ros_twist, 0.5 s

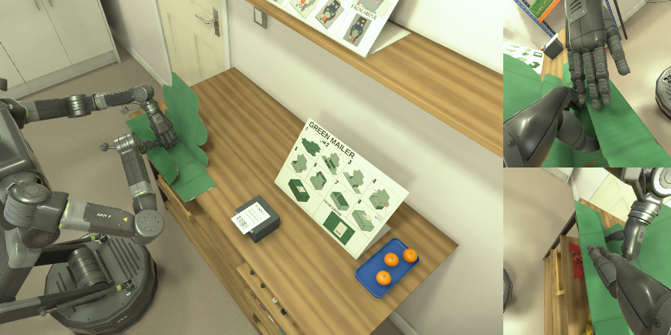R 411 -39 855, 1 -12 -99, 61 78 -9, 30, tips 55 104 74, 27 144 96, 8 155 100, -19 149 92, -40 123 85. L 521 42 837, 1 -1 -100, -1 100 -1, 73, tips 15 -1 124, 20 -90 125, 4 -89 125, -12 -91 121, -28 -93 108. Base. Camera 205 -1020 1932, 38 51 -78, 80 -60 0

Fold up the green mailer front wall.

right_twist: {linear: {x: 0.000, y: 0.001, z: -0.002}, angular: {x: 0.00, y: 0.00, z: 0.00}}
right_gripper: {position: 0.028}
right_thumb: {thumb_x: 0.000, thumb_y: 0.000, thumb_z: 0.000}
right_index: {index_x: 0.000, index_y: 0.000, index_z: 0.000}
right_middle: {middle_x: -0.006, middle_y: -0.005, middle_z: 0.006}
right_ring: {ring_x: 0.004, ring_y: -0.007, ring_z: 0.006}
right_little: {little_x: -0.001, little_y: 0.001, little_z: -0.002}
left_twist: {linear: {x: 0.000, y: 0.000, z: 0.000}, angular: {x: 0.00, y: 0.00, z: 0.00}}
left_gripper: {position: 0.072}
left_thumb: {thumb_x: 0.000, thumb_y: 0.000, thumb_z: 0.000}
left_index: {index_x: 0.000, index_y: 0.000, index_z: 0.000}
left_middle: {middle_x: 0.000, middle_y: 0.000, middle_z: 0.000}
left_ring: {ring_x: 0.000, ring_y: 0.000, ring_z: 0.000}
left_little: {little_x: 0.000, little_y: 0.000, little_z: 0.000}
cmd_vel: {linear: {x: -0.001, y: 0.000}, angular: {z: -0.001}}
